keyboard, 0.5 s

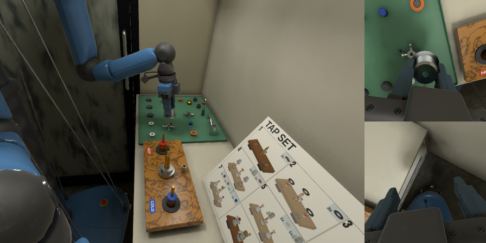R -90 379 42, 19 97 -16, -66 0 -75, 94. L -9 381 650, 15 99 -4, -28 1 -96, 37. Base. Camera 511, 6 56 83, 99 -11 0

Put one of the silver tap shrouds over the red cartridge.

L> a9 r30 s104 e5 x8
